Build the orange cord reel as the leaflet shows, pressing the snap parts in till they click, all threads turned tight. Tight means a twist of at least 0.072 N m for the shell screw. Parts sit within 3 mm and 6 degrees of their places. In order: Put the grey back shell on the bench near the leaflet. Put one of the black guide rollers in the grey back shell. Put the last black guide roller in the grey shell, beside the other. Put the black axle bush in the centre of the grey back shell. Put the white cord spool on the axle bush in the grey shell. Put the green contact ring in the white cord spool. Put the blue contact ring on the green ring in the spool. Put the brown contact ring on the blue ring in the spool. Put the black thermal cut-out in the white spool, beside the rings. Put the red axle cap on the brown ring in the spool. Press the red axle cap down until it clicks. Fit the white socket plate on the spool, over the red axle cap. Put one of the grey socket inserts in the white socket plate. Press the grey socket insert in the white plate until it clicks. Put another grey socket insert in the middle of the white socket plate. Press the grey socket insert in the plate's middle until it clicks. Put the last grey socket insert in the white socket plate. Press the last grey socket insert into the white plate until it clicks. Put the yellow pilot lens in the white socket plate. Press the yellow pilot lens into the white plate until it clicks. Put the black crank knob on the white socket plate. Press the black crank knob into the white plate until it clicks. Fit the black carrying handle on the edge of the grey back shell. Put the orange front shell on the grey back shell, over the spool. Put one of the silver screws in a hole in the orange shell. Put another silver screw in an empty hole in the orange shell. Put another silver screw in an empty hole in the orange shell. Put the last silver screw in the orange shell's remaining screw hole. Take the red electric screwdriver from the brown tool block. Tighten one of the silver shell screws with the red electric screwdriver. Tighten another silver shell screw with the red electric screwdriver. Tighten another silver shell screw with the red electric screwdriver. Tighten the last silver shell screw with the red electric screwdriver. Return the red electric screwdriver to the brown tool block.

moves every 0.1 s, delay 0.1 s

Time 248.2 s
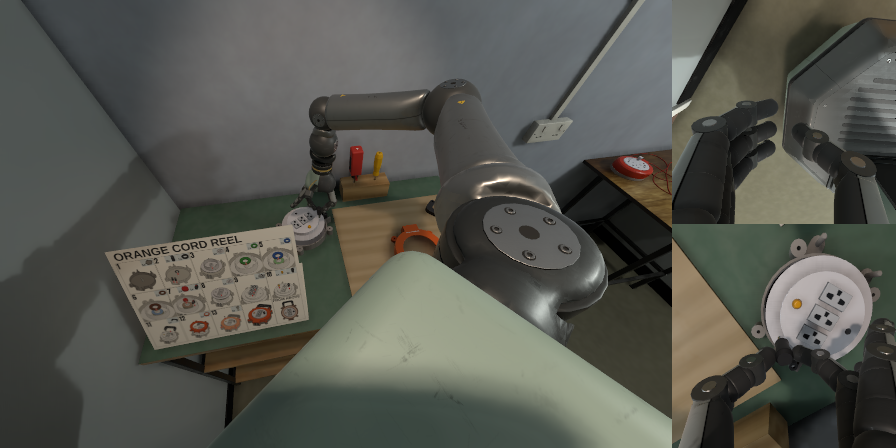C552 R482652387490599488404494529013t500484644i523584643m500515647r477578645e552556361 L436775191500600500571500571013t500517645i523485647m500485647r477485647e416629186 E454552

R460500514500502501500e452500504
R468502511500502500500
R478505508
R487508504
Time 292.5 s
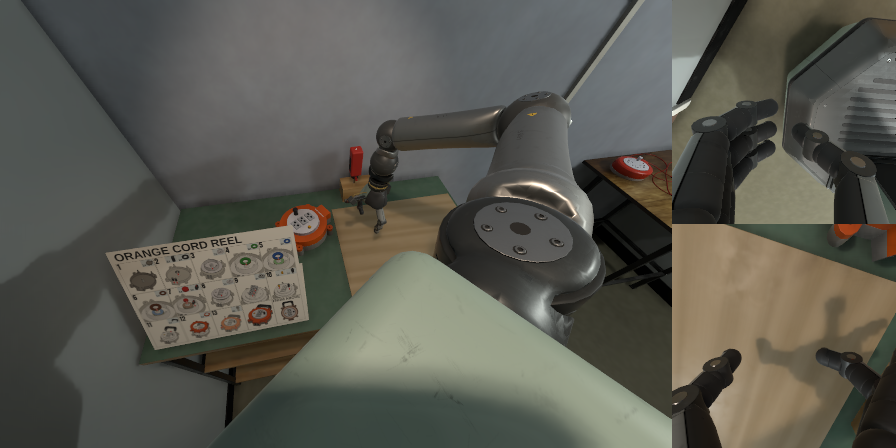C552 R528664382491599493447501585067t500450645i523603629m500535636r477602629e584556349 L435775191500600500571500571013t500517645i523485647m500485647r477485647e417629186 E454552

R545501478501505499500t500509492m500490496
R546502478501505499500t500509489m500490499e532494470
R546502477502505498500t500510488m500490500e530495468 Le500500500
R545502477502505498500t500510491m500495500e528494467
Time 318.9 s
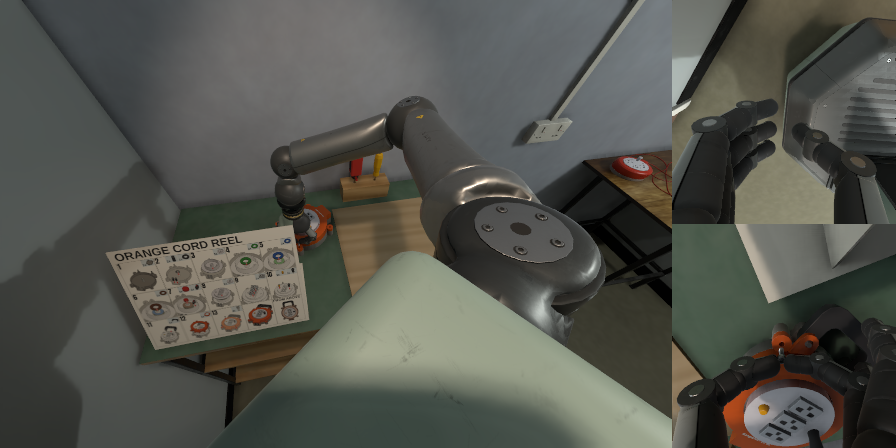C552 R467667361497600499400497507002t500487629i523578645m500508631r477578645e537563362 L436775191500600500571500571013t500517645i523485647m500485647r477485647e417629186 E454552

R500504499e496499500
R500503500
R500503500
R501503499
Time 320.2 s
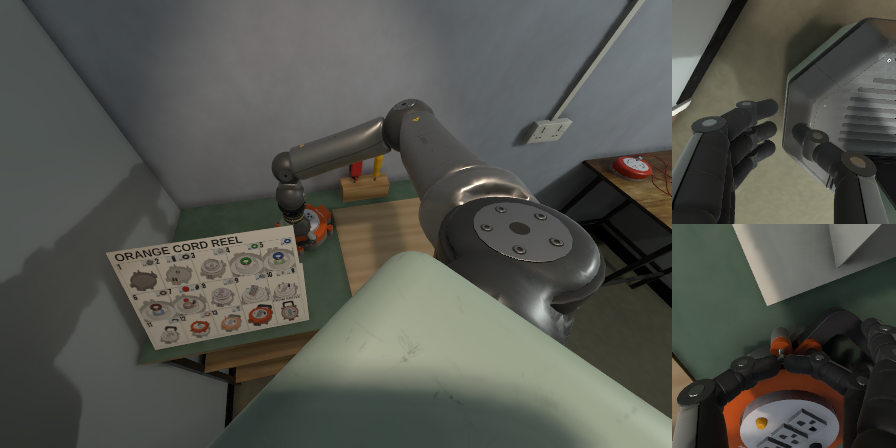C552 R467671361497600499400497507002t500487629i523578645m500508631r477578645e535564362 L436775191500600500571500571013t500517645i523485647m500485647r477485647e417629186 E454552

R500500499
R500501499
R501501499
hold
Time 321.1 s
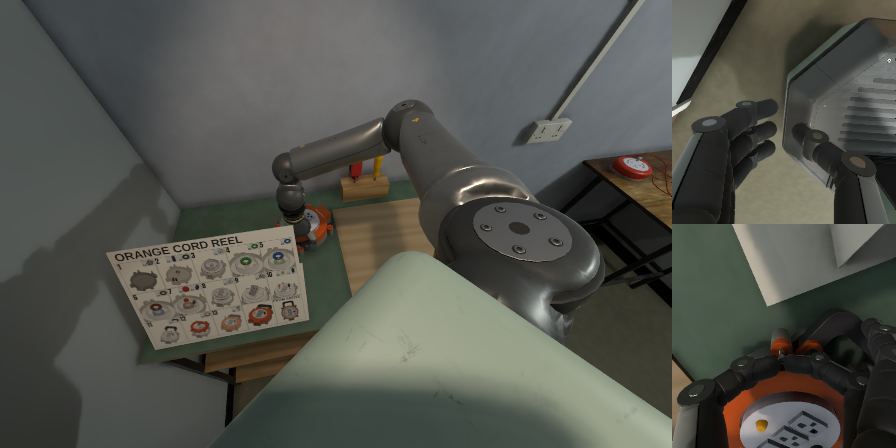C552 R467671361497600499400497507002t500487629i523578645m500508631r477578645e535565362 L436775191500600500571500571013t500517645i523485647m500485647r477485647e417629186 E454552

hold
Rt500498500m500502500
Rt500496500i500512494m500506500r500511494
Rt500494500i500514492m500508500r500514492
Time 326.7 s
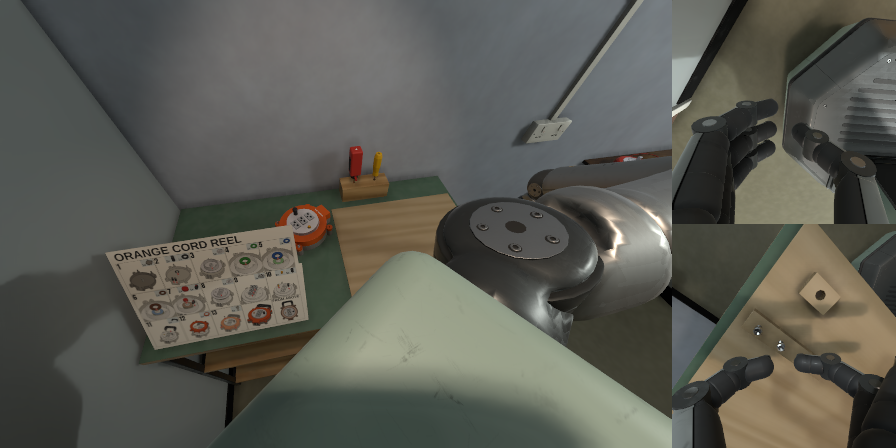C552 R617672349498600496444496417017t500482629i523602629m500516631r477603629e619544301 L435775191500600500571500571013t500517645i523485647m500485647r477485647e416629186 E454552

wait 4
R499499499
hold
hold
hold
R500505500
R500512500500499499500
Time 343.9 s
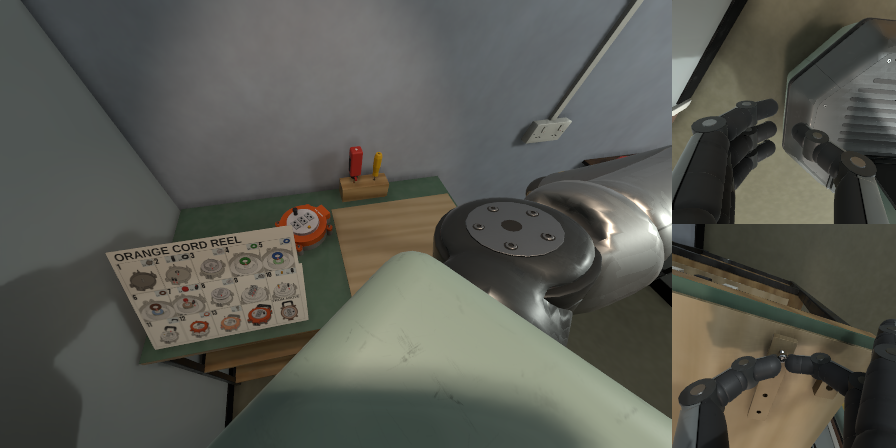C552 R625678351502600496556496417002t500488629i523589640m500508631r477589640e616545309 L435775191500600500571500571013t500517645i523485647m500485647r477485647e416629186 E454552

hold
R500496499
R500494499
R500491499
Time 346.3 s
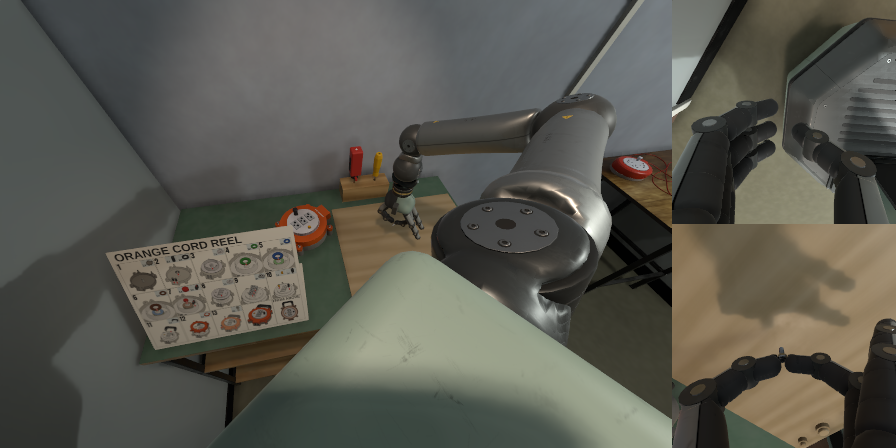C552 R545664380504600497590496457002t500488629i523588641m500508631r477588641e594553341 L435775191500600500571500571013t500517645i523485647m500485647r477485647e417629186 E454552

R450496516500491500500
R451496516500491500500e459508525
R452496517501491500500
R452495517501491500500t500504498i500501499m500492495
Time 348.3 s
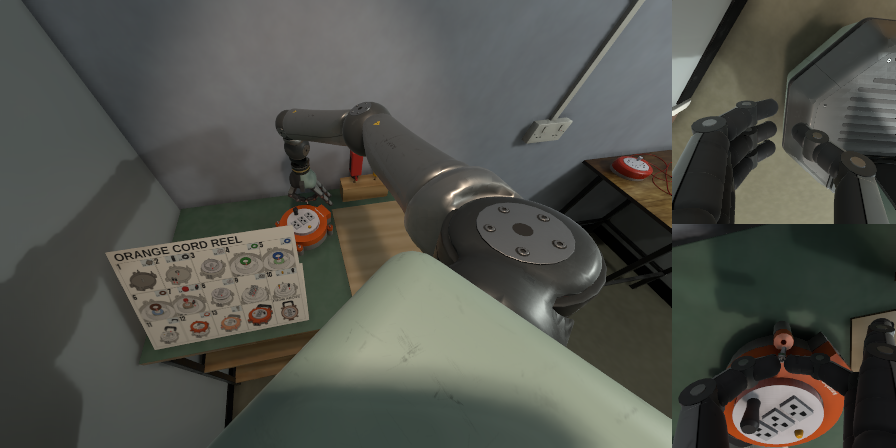C552 R471667408504600499600496508002t500488630i523584643m500508630r477588641e515564359 L436775191500600500571500571013t500517645i523485647m500485647r477485647e417629186 E454552

Rt500505497m500493497
R501499498
hold
R501499498
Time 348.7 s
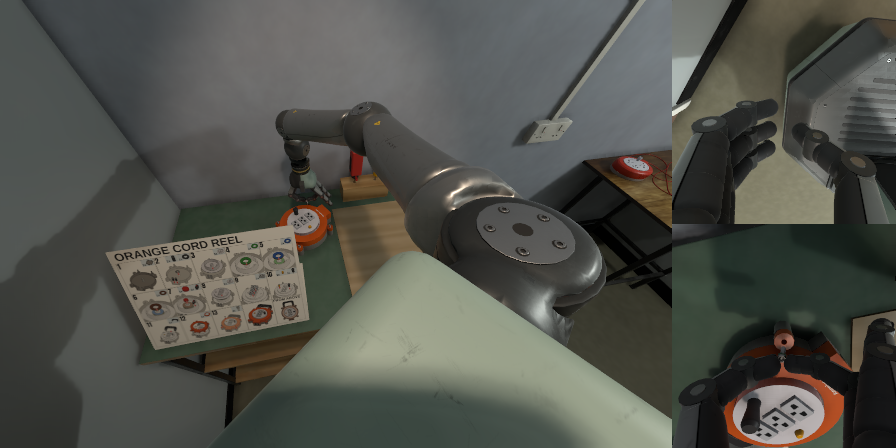C552 R471667408504600499600496508002t500488630i523584643m500508631r477588641e515564359 L436775191500600500571500571013t500517645i523485647m500485647r477485647e417629186 E454552

hold
hold
R502500499
R502501499
R502503499
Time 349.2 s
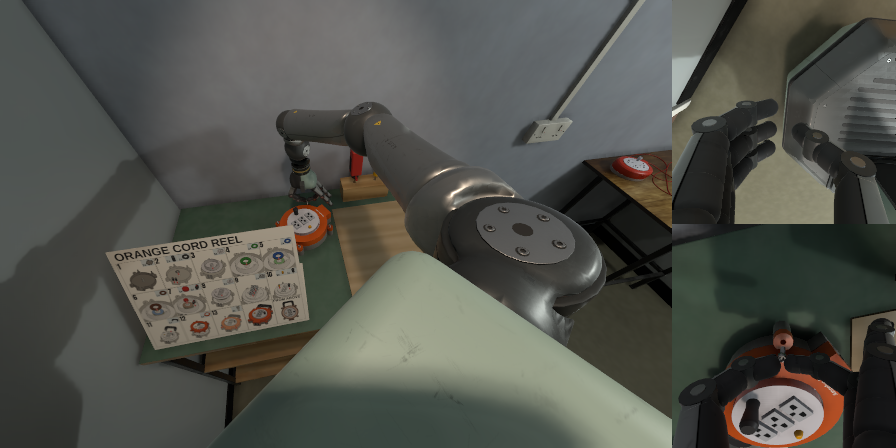C552 R472667408504600499600496508002t500488630i523584643m500508631r477588641e515565359 L436775191500600500571500571013t500517645i523485647m500485647r477485647e417629186 E454552

R501503499
R500503499
R500502498
R501502498
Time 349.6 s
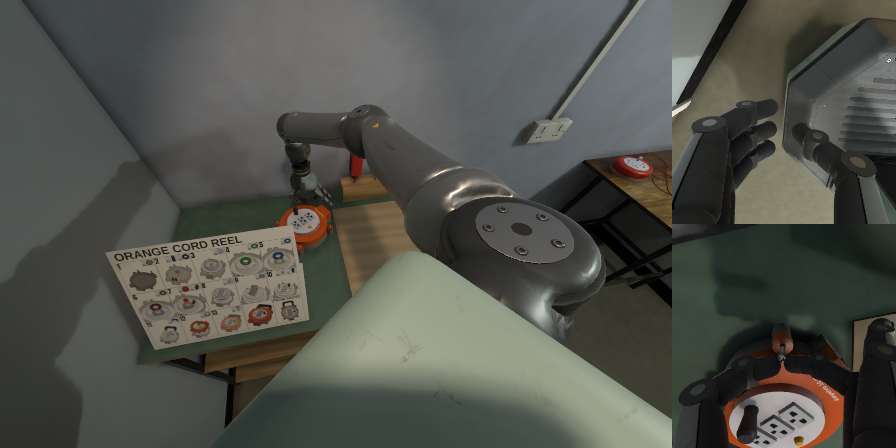C552 R471669408504600499600496508002t500488630i523584643m500508631r477588641e515566359 L436775191500600500571500571013t500517645i523485647m500485647r477485647e417629186 E454552

hold
R501501499
R501501499
hold
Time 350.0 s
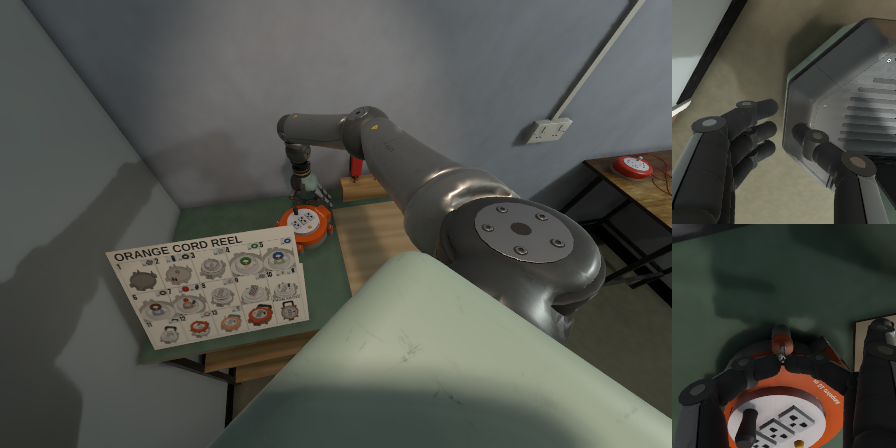C552 R472670408504600499600496508002t500488630i523584643m500508631r477588641e514566359 L436775191500600500571500571013t500517645i523485647m500485647r477485647e417629186 E454552

hold
hold
R501500498
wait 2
R500499499
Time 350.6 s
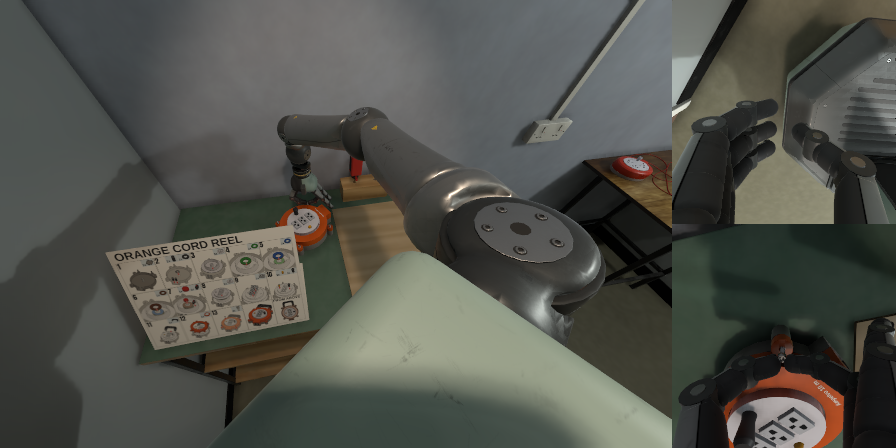C552 R472670408504600499600496508002t500488630i523584643m500508631r477588641e514567359 L436775191500600500571500571013t500517645i523485647m500485647r477485647e417629186 E454552

hold
hold
R501500498
hold
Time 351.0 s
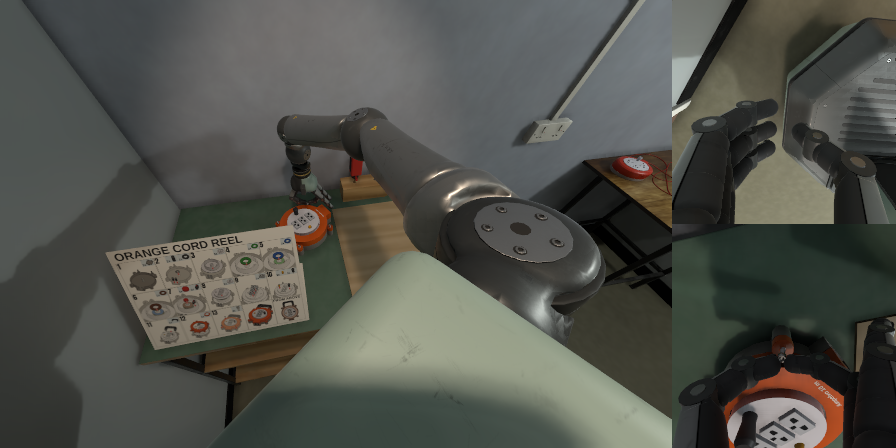C552 R472670408504600499600496508002t500488630i523584643m500508631r477588641e514567358 L436775191500600500571500571013t500517645i523485647m500485647r477485647e417629186 E454552

R501500499
R500501499
hold
hold
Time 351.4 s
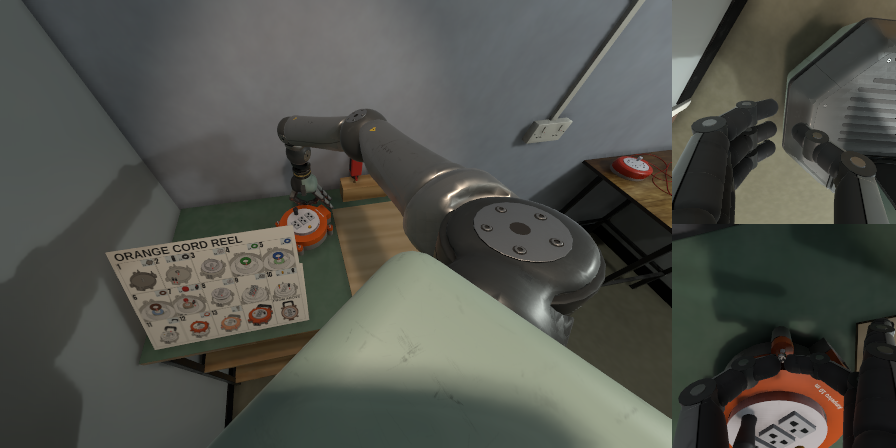C552 R472671408504600499600496508002t500488630i523584643m500508631r477588641e513567358 L436775191500600500571500571013t500517645i523485647m500485647r477485647e417629186 E454552

hold
Rt500503498i500502499m500497498
Rt500500499i500501500m500499500
Rt500499500m500501500
hold
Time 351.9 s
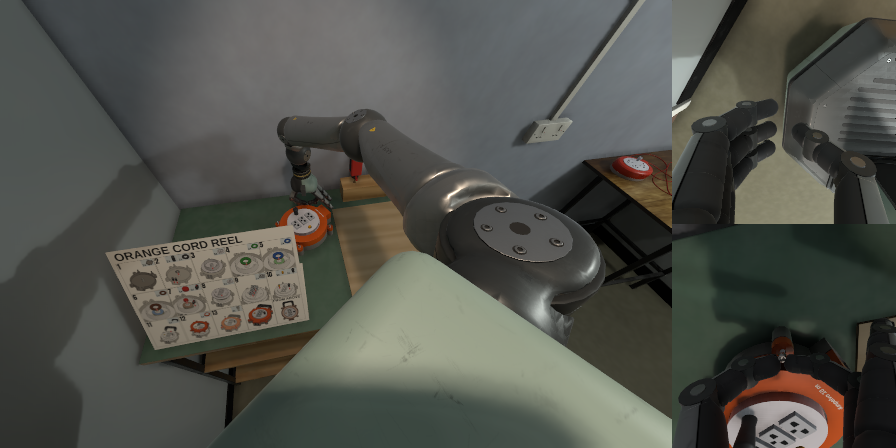C552 R472671408504600499600496508002t500488630i523585643m500508631r477588641e513567358 L436775191500600500571500571013t500517645i523485647m500485647r477485647e417629186 E454552

Rt500498500i500499500m500502500
Rt500498500i500501500m500503500r500501499
Rt500494500i500503498m500506500r500503498
Rt500492500i500511493m500507500r500509494
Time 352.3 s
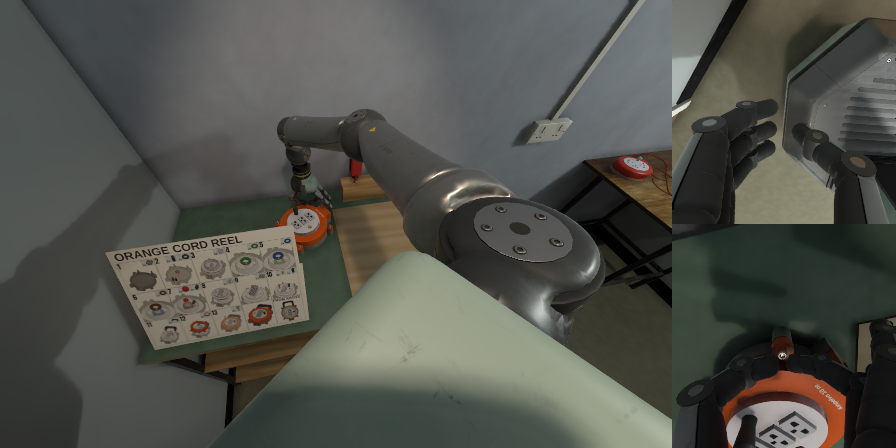C552 R472671408504600499600496508006t500486630i523584643m500510631r477588641e513567358 L436775191500600500571500571013t500517645i523485647m500485647r477485647e417629186 E454552

Ri500514490r500510493
Rt500494499i500513490r500508494
Ri500509493r500507495
Rt500500499i500507494r500505496
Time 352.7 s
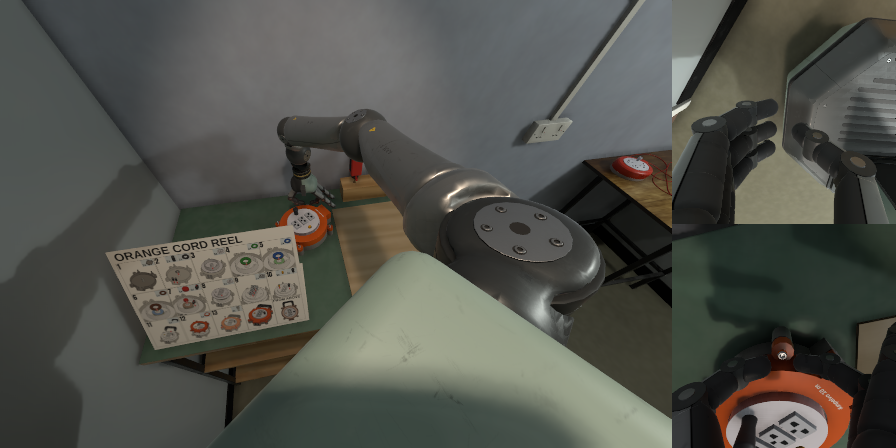C552 R472671408504600499600496508019t500479629i523596635m500516631r477597634e513567358 L436775191500600500571500571013t500517645i523485647m500485647r477485647e417629186 E454552

Rt500503500r500505496
Rt500504500
R501495498m500500499
R501490498
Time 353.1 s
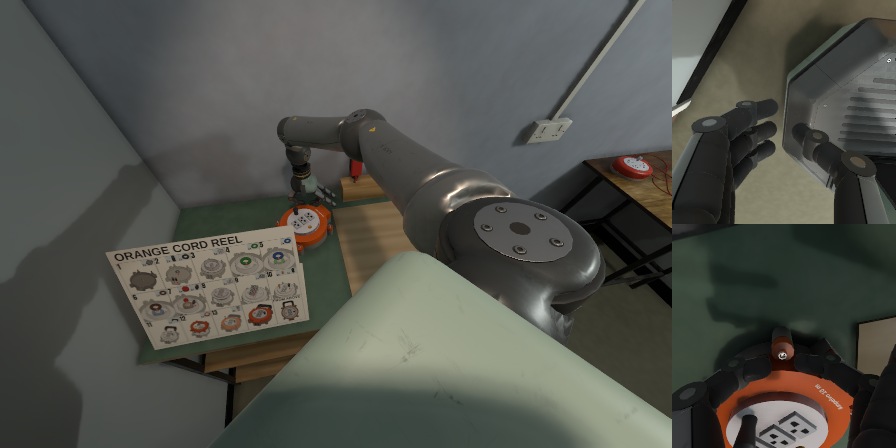C552 R472671408504600499600496508018t500481629i523602630m500516631r477602630e513567358 L436775191500600500571500571013t500517645i523485647m500485647r477485647e417629186 E454552

R501489499
hold
hold
Rr500502498
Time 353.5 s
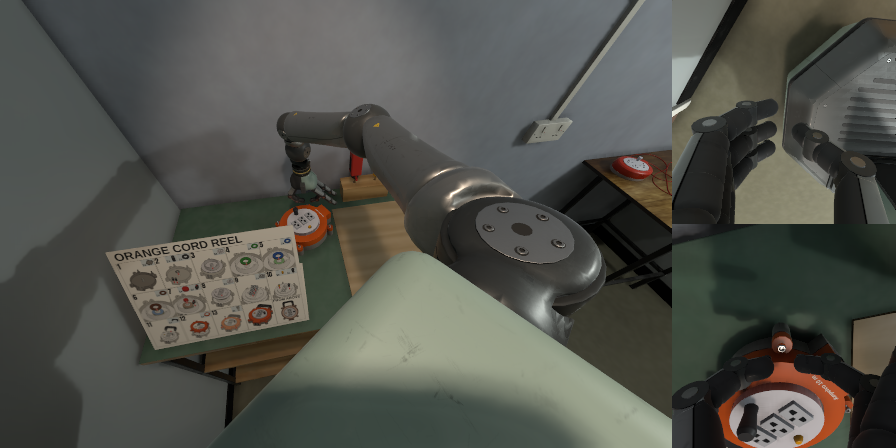C552 R472668408504600500600496508016t500482628i523603629m500516630r477601630e515565359 L436775191500600500571500571013t500517645i523485647m500485647r477485647e417629186 E454552

hold
R501493498
R501484498
R502478495500504500500
R503476489500511500500
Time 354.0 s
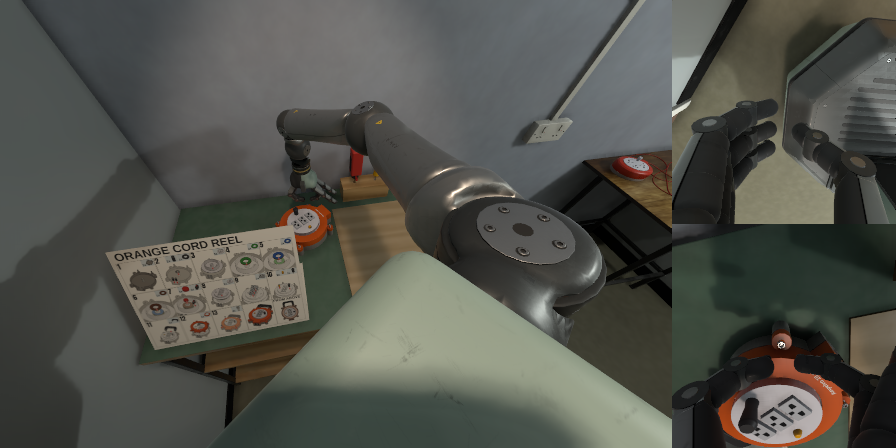C552 R472665408504600500600496508016t500482629i523603629m500516630r477601631e516564360 L436775191500600500571500571013t500517645i523485647m500485647r477485647e417629186 E454552

R504476485500515501500e520485506
R504477483500517501500e520482505 Le501500500
R504478483500518501500e518484504
R504478482500518501500e518484503
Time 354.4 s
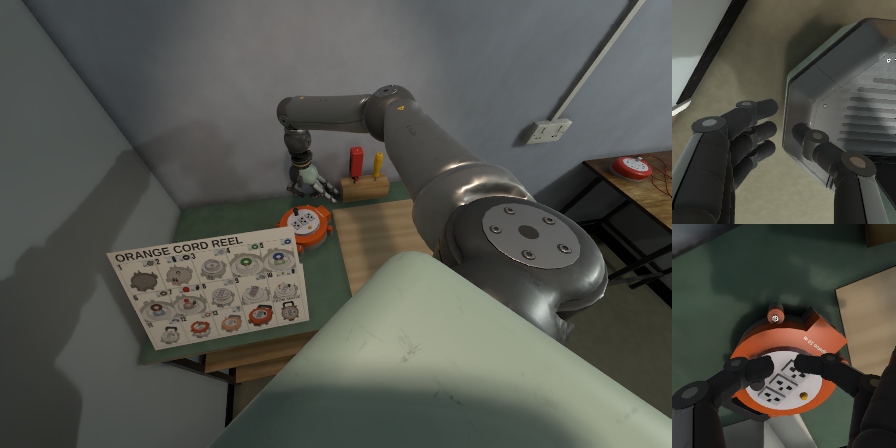C552 R473656403503600500599497487016t500482629i523603629m500516630r477601631e526557362 L436776191500600500571500571013t500517645i523485647m500485647r477485647e417629186 E454552

R504478482500517501500e517484502
R505479482500517500500e514485502
R505480481500517500500e514485501
R505480480500517501500e513484499
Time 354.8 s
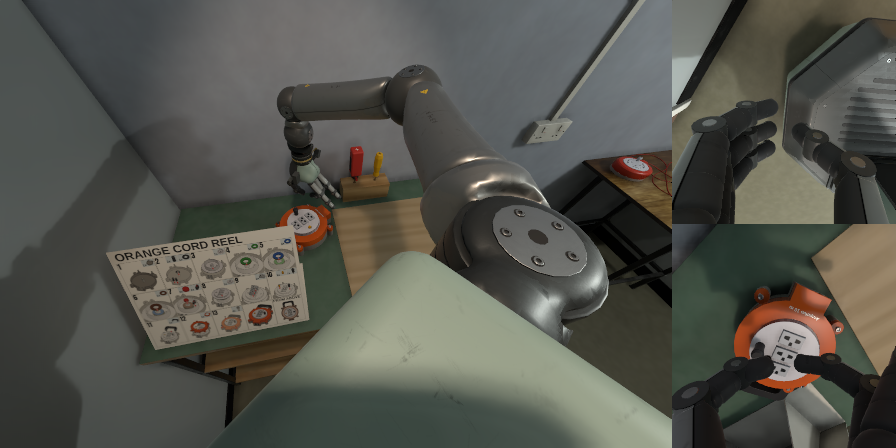C552 R475646395502600500592498461016t500482629i523603629m500516630r477601631e535550363 L436775191500600500571500571013t500517645i523485647m500485647r477485647e417629186 E454552

R504484482499516501500e510487499
R503491485499514500500e505489499
R502496489500509500500e501492499
R501498494e501497500 Le502499501
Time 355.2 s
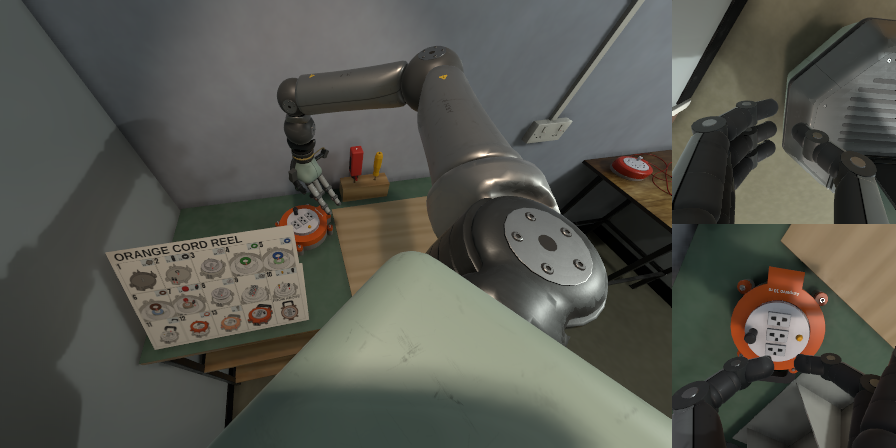C552 R476640388501600500580499440016t500482629i523603629m500516630r477601631e540543363 L436775191500600500571500571013t500517645i523485647m500485647r477485647e416629186 E454552

hold
hold
hold
hold
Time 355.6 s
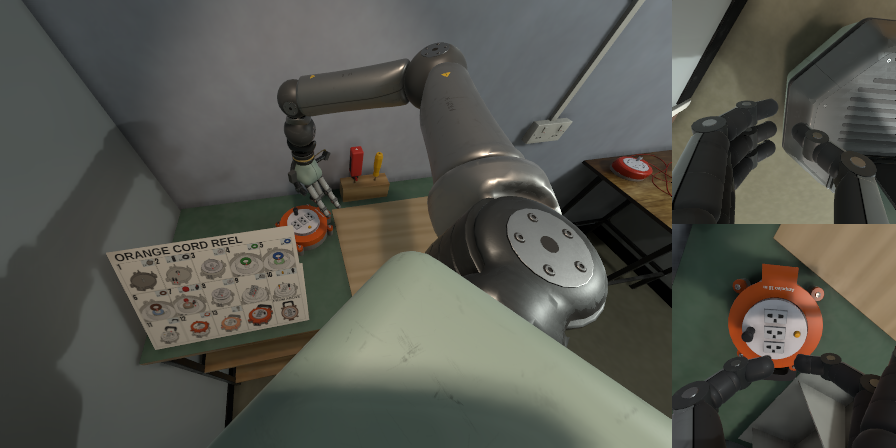C552 R477640387501600500578499438016t500482629i523603629m500516630r477601631e541543363 L436775191500600500571500571013t500517645i523485647m500485647r477485647e417629186 E454552

Rt500500501m500500501
Rt500494507i500496503m500506506r500498501
Rt500478516i500488509m500524516r500490507
Rt500456518i500481513m500539517r500481513
Rt500450511i500476514m500546511r500483511
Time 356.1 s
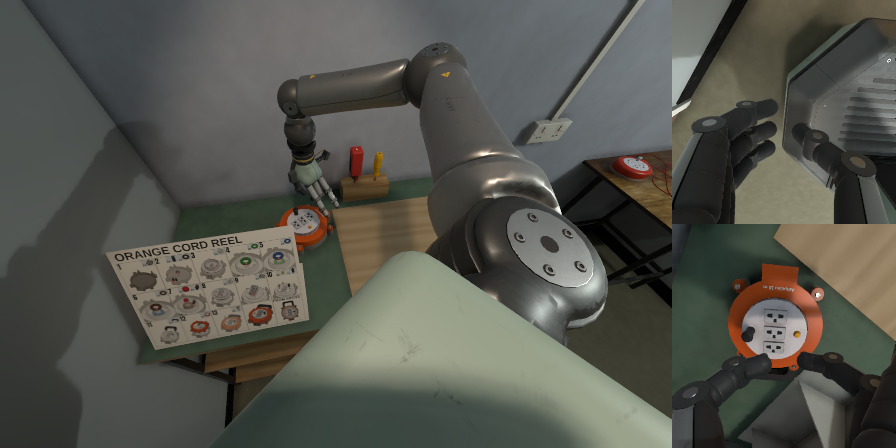C552 R477640387501600500578499438028t500477635i523598633m500523637r477596635e541543363 L436775191500600500571500571013t500517645i523485647m500485647r477485647e417629186 E454552

Rt500462503i500481510r500485507
Rt500477497r500493502
Rt500489497m500510498r500497500
Rm500507498r500502498
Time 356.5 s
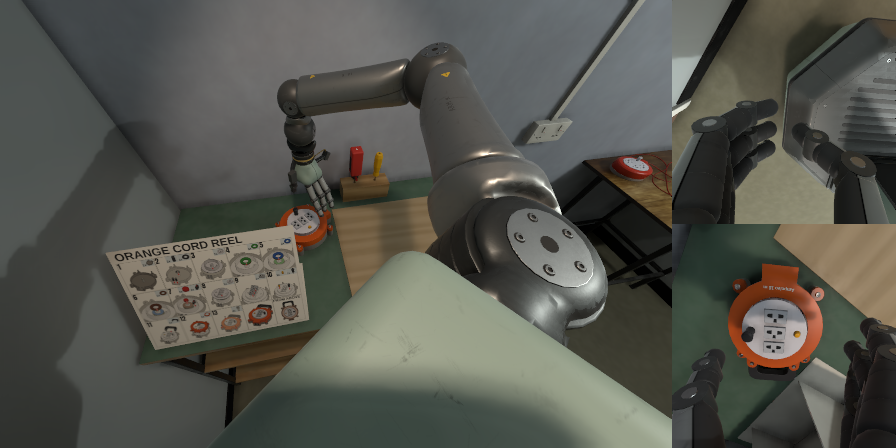C552 R477640387501600500578499438120t500430647i523576646m500567649r477572649e541543363 L436775191500600500571500571013t500517645i523485647m500485647r477485647e417629186 E454552

Rr500504497 B499499500
Rm500502499r500504496 B495493499
B488482497
B480470494
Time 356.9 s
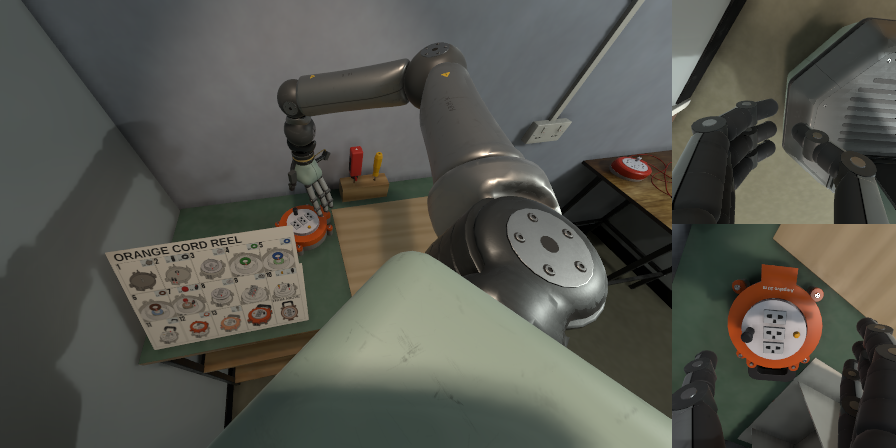C552 R477640387501600500578499438126t500424645i523574647m500574647r477570650e542543363 L437775191500600500571500571013t500517645i523485647m500485647r477485647e418629186 E454552

B473461492
B469455491
B468453491
Rr500501500 B469455492
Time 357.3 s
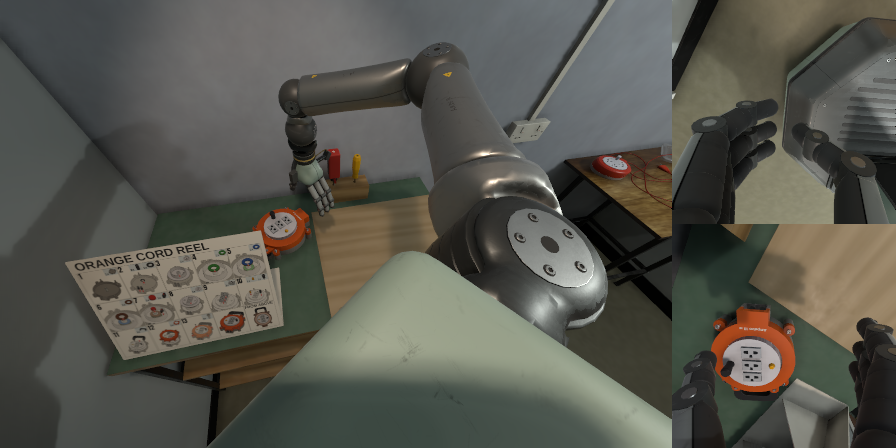C552 R477640387501600500578499438126t500424645i523574647m500574647r477573646e542543362 L436775191500600500571500571013t500517645i523485647m500485647r477485647e417629186 E454552

B474462493
B480471494
B488482496
hold
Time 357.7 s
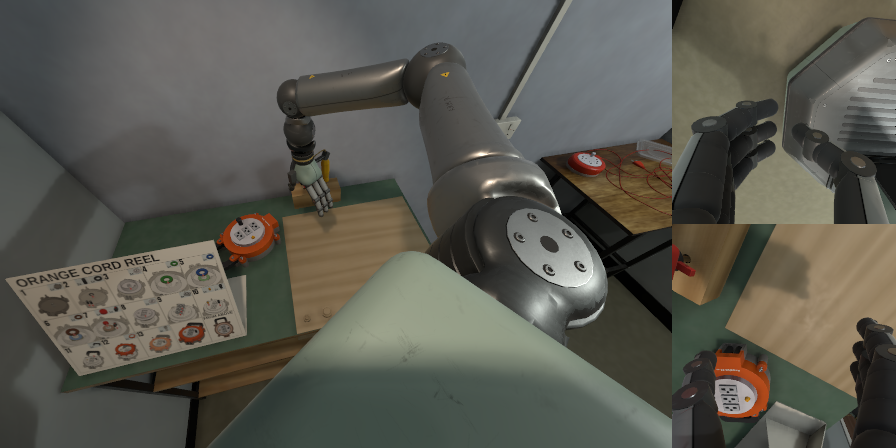C552 R476640387500600500578499438126t500424645i523574647m500574647r477574646e539543362 L434775191499600500571500571013t500517645i523485647m500485647r477485647e415629185 E454552

hold
hold
hold
hold
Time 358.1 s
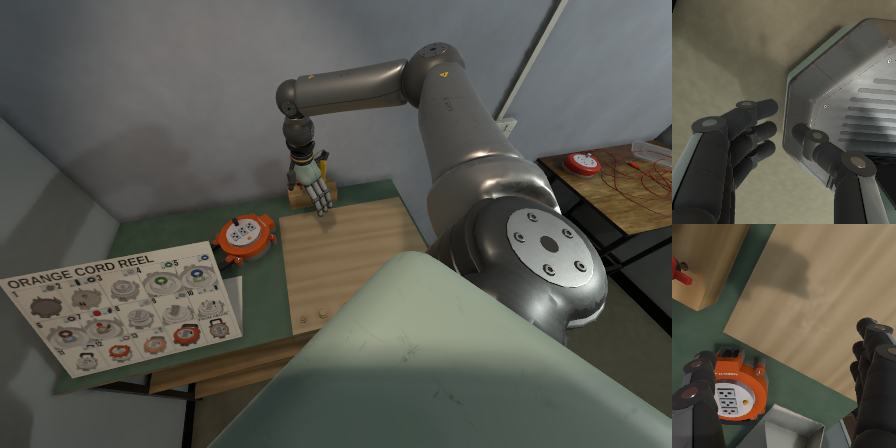C552 R476640387501600500578499438126t500424645i523574647m500574647r477574646e541543363 L436775191500600500571500571013t500517645i523485647m500485647r477485647e418629186 E454552

hold
hold
hold
hold
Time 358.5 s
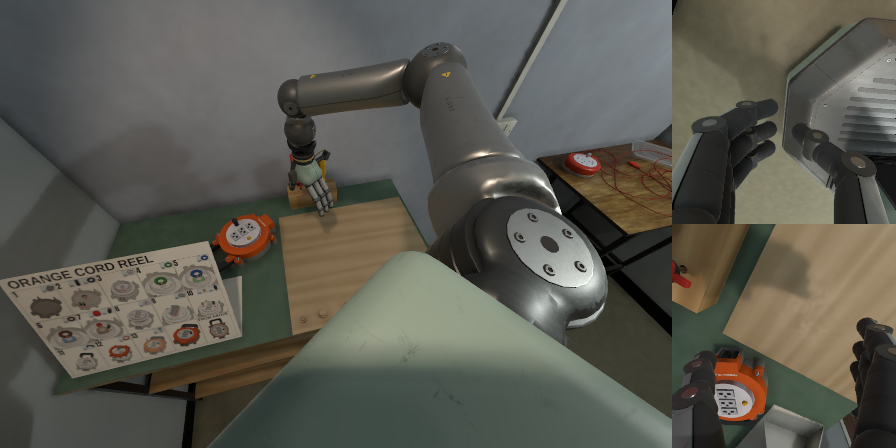C552 R477640387501600500578499438126t500424645i523574647m500574647r477574646e541543362 L435775191500600500571500571013t500517645i523485647m500485647r477485647e416629186 E454552

hold
R500491500500501500500t500503500i500497500m500498500r500497500e497493499 L500489502
R500484502500503500500t500506500i500494500m500494500r500494500e497487499 L501477505
R499486502499508501500t500509500i500491500m500491500r500491500e498490499 L500467508
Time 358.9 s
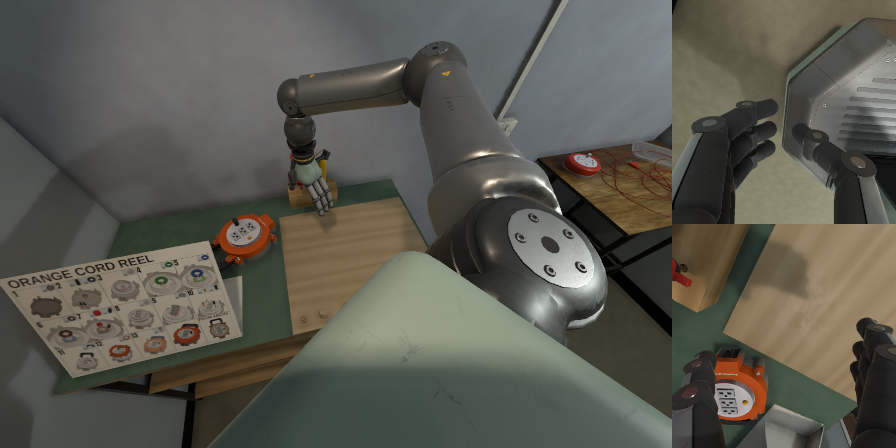C552 R477638387501600500578499437126t500425645i523573647m500573647r477574647e541541362 L436773191500600500571500571013t500517645i523485647m500485647r477485647e414628185 E454552

R499493501499514502500t500510500i500490500m500490500r500490500 L501460510
R500498502499517502500t500510500i500490500m500490500r500489500 L500455511
R500497502498517502500t500508500i500489500m500489500r500489500 L501450512
R500498501498517502500t500507500i500489500m500489500r500489500 L501448513
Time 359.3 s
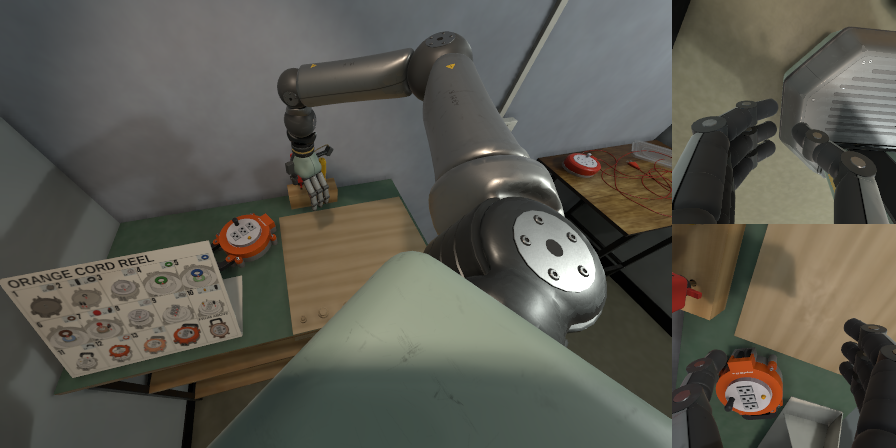C552 R476635388498600498565500424108t500436646i523562647m500562647r477562647e542539362 L436756196500600500570500571013t500517645i523485647m500485647r477485647e399617182 E454552

R500498501499517502500t500506499i500489500m500489500r500489500 L501448512
R499497502499517502500t500506499i500489500m500489500r500488500 L501449512
R500497502499517502500t500507499i500489500m500489500r500488500 L501448513
R500498502499517502500t500508500i500489500m500489500r500489500 L500448513
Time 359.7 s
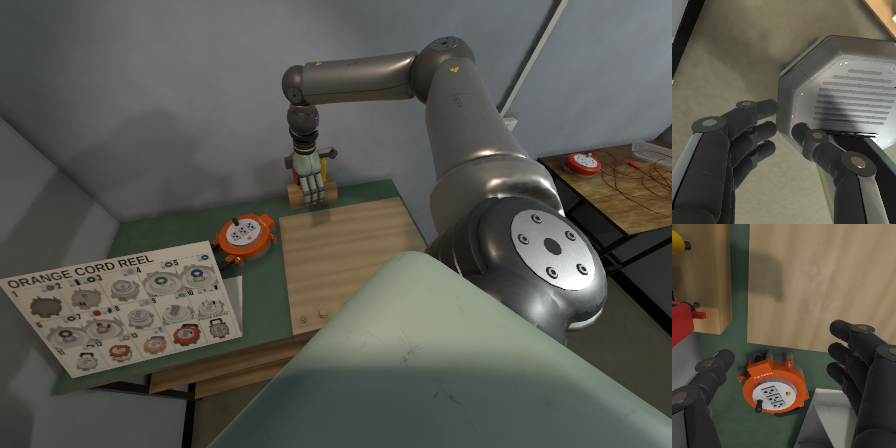C552 R476634389495600497543499410088t500443645i523549647m500549647r477548647e544541362 L437733201500600500570500571013t500517645i523485647m500485647r477485647e387604176 E454552

R500499501500517503500t500509500i500496500m500496500r500495500 L500449512500499500500
R500499501500517503500t500510500i500495500m500495500r500495500 L501455511499495499500
R500498502500516502500t500511500 L501462509498490498500
R500498502500516502500t500505500i500500499m500500499r500499500 L500467507498486497500
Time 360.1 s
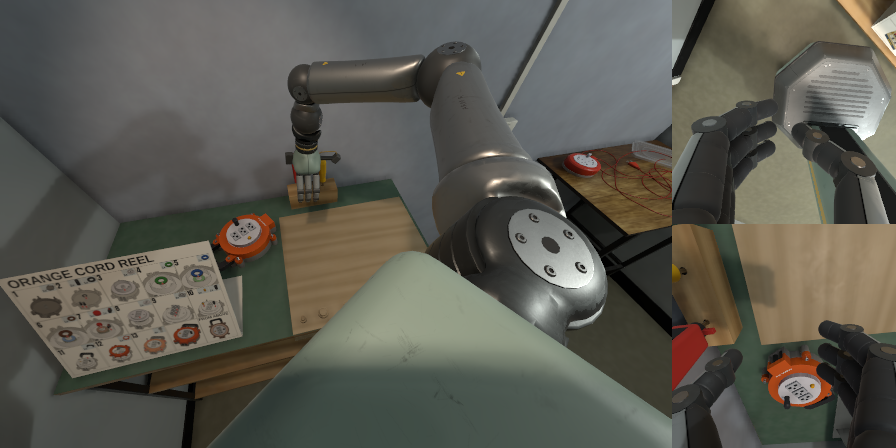C552 R475634391491600498518500402071t500451645i523540647m500540647r477539647e547543362 L437711207500600500568500573013t500517645i523485647m500485647r477485647e381594172 E454552

R499498501500517503500i500497500m500497500r500497500 L500468507497485497500
R499498501500517503500i500499500m500499500r500499500 L500469507497485497500
R500498502500517502500t500504500m500498500 L500470508498484497500
R500498501500517502500t500503500i500499500r500499500e504500500 L501470509498484496500
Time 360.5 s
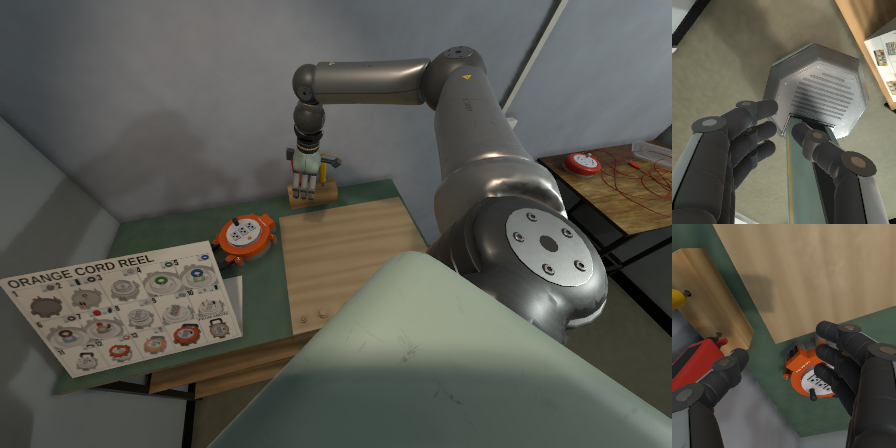C552 R475633392487599501492500400063t500457645i523538647m500538647r477537647e550544362 L437697211505600497551500586013t500517645i523485647m500485647r477485647e379589170 E454552

R500499501501517503500t500506500i500497500m500497500r500497500 L501471509498485496500
R499499501501517503500t500502500i500499500m500499500r500501500 L501471511498485497500
R500499502501516502500t500502500i500499500r500500499 L502472512498485497500
R499498502501516502500i500501500m500501500r500502500 L502472514499485496500
